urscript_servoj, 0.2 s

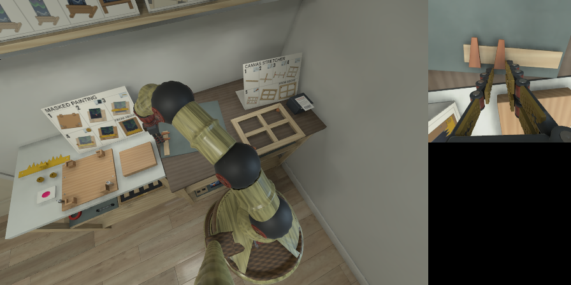R joints -35 44 20 73 1 43 -62, 593 398 38, -1 0 -100, -99 -11 1, 22. Torso joints 259. Base. Camera 42 183 911, 46 -11 -88, -22 -98 1
servoj([-0.6116, 0.7608, 0.3498, 1.2813, 0.0134, 0.7528, -1.0810])
rq_move(213)
set_torso([0.259])
set_base([0.000, 0.000, 0.0000])

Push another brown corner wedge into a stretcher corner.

servoj([-0.5954, 0.7158, 0.3541, 1.3166, 0.0144, 0.7584, -1.0108])
rq_move(215)
set_base([0.000, 0.000, 0.0001])
